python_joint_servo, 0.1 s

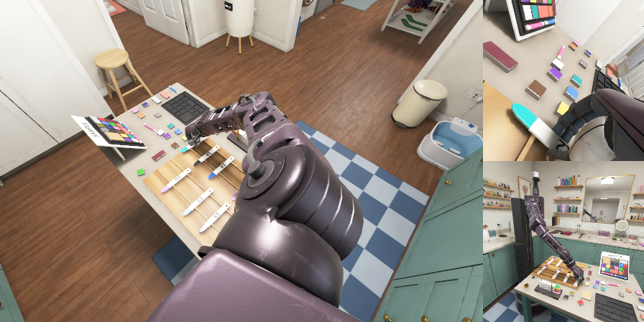R joints 39 56 -76 48 75 -12 22, 495 -482 18, 4 4 -100, 95 -33 2, 14, tips 13 26 104, 20 53 105, 5 52 105, -8 34 53, -18 33 48. Torso joints 817. Base. Head -64 56. Camera 83 -67 706, 24 -50 -83, -90 -44 0
arm.servo_j([0.687, 0.978, -1.332, 0.845, 1.315, -0.210, 0.379])
arm.gripper.move(0.014)
arm.move_thumb(0.013, 0.026, 0.104)
arm.move_index(0.020, 0.053, 0.105)
arm.move_middle(0.005, 0.052, 0.105)
arm.move_ring(-0.008, 0.034, 0.053)
arm.move_little(-0.018, 0.033, 0.048)
torso.move(0.817)
base.move(0.000, 0.000, 0.000)
head.move(-1.121, 0.976)

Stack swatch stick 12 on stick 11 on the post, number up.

arm.servo_j([0.634, 1.075, -1.228, 1.035, 0.918, -0.317, 0.802])
arm.gripper.move(0.000)
arm.move_thumb(0.013, 0.034, 0.102)
arm.move_index(0.019, 0.050, 0.104)
arm.move_middle(0.005, 0.048, 0.103)
arm.move_ring(-0.008, 0.034, 0.052)
arm.move_little(-0.017, 0.033, 0.047)
head.move(-1.119, 0.976)
